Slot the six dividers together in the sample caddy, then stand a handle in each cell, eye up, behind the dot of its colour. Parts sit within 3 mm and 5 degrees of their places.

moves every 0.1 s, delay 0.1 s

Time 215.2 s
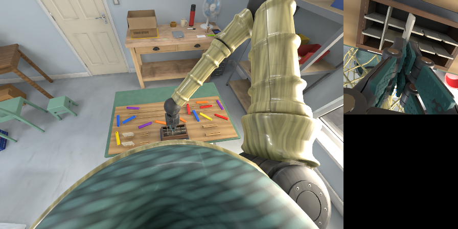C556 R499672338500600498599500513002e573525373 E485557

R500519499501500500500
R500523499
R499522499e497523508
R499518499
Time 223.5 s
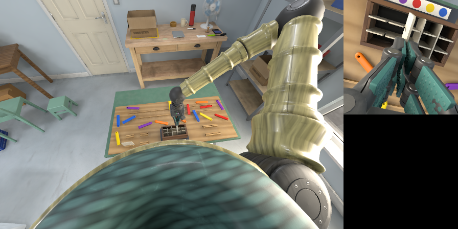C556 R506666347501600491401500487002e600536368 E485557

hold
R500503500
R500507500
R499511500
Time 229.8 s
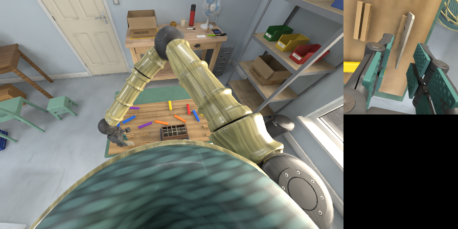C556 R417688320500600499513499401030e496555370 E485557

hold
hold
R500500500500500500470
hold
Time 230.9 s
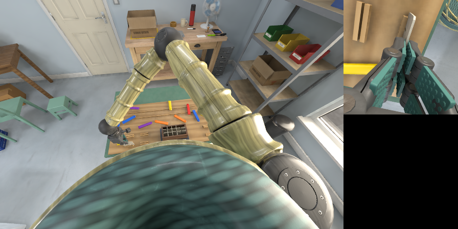C556 R416689320500600499513499401002e495556370 E485557

R501486500
R503478501
R507475502500503500500e513483503
R517479505500507500500e522485507
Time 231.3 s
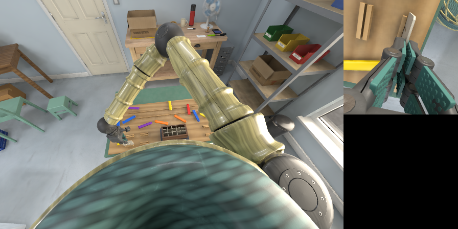C556 R417683320500600500513500401002e497551370 E485557

R528486508499512499500e528487509
R541489512498517499500e538485511
R550488515499521499500e548483512
R554487516499523499500e554483511
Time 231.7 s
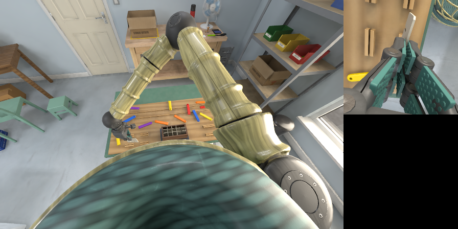C556 R429676323500600498495498400002e509544374 E485557

R556487516498524499500e556484508
R556487517499524499500e559484506
R556487516499524498500e560485503
R555487516498524498500e562486500
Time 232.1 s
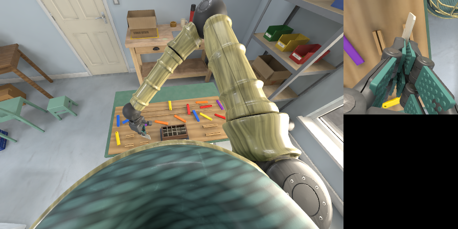C556 R453670331499600497461497408002e534537378 E485557

R555487516498524498500e563487496
R555487516499523498500e566488493
R556487516499523498500e567489488
R556487517499524497500e569489485
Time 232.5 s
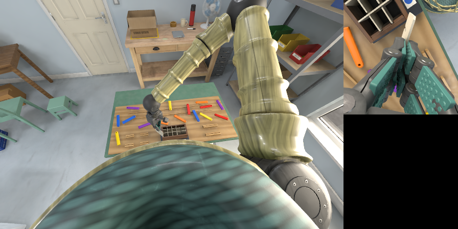C556 R477665337500600495431496428002e563531376 E485557

R555487517499524497500e568491480
R553489516499524497500e564492477
R550492515499523497500e560496476
R540503512499521497500
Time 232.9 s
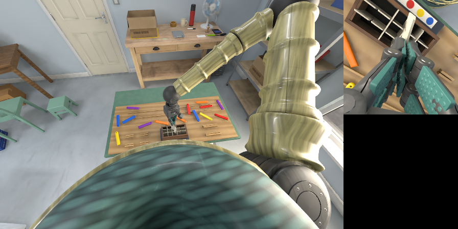C556 R501659344500600493409497458002e594527368 E485557

R528515509499518498500
R514519506499513498500
R505516503500508498500
R501509501
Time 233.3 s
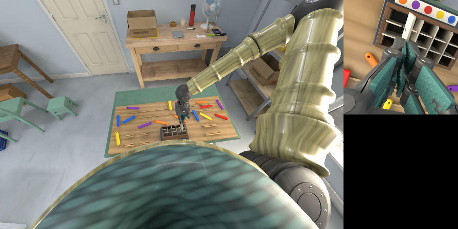C556 R514664348500600491401498483002e607531363 E485557

hold
hold
hold
R499503500
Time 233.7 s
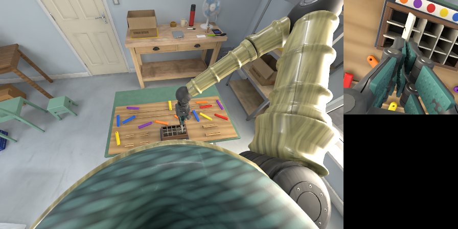C556 R514666349501600491401500486002e606532364 E485557

R499506500500501501500e503508501
R499510500
R500512500
R500509501
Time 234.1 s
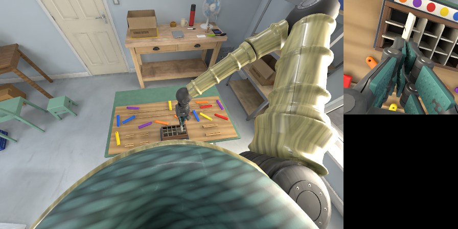C556 R514668348500600491401499487002e606534365 E485557

R499504501
R499500500501500500500
R500500499502500500500
R500501497504500500500
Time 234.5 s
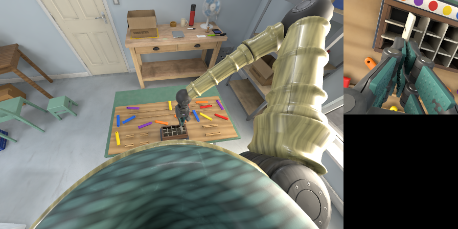C556 R514671349500600492401499487002e605535366 E485557

R500503496506499501500
R500508497505500501500
R500512498503500500500
R500519499501500500500
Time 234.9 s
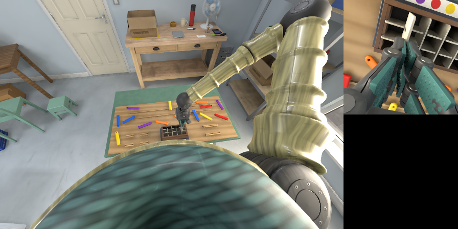C556 R515673348499600498401499487002e604537366 E485557

R499523499e495519508
R500522499e497521506
R500518499e497516505
R500513499
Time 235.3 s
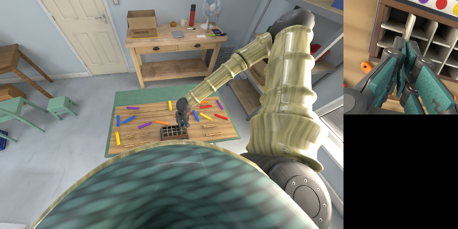C556 R515682347499600499401499487002e602544369 E485557

R500507500
hold
hold
R499500500500500500510
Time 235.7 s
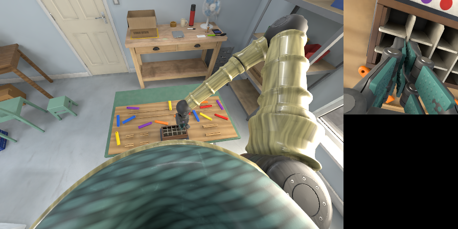C556 R515686347499600499401499487002e601547370 E485557

R499500500500500500508
hold
R500501499
hold
